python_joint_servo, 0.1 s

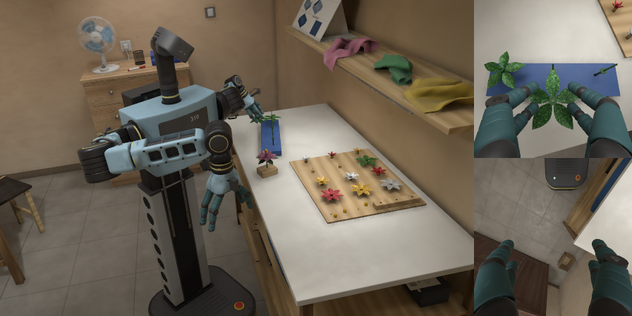R joints 111 33 -95 86 -73 98 143, 503 -139 327, 0 0 -100, 0 100 0, 112, tips 19 -66 131, 19 66 131, -19 66 131, -19 -66 131. L joints -54 7 118 73 75 -92 25, -224 640 140, 36 39 -85, 72 -69 0, 42, tips 19 29 131, 19 -29 131, -19 -31 131, -19 31 131. Torso joints 727. Base. Camera 1199 -626 956, -69 53 -48, 64 76 -8
right.servo_j([1.931, 0.580, -1.659, 1.495, -1.277, 1.705, 2.492])
right.gripper.move(0.112)
right.move_thumb(0.019, -0.066, 0.131)
right.move_index(0.019, 0.066, 0.131)
right.move_middle(-0.019, 0.066, 0.131)
right.move_ring(-0.019, -0.066, 0.131)
left.servo_j([-0.946, 0.118, 2.065, 1.269, 1.303, -1.600, 0.432])
left.gripper.move(0.042)
left.move_thumb(0.019, 0.029, 0.131)
left.move_index(0.019, -0.029, 0.131)
left.move_middle(-0.019, -0.031, 0.131)
left.move_ring(-0.019, 0.031, 0.131)
torso.move(0.727)
base.move(0.000, 0.000, 0.000)

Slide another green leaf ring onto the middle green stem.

right.servo_j([1.931, 0.579, -1.659, 1.494, -1.277, 1.705, 2.492])
left.servo_j([-0.932, 0.185, 2.029, 1.263, 1.279, -1.574, 0.494])
left.move_thumb(0.019, 0.030, 0.131)
left.move_middle(-0.019, -0.029, 0.131)
left.move_ring(-0.019, 0.029, 0.131)
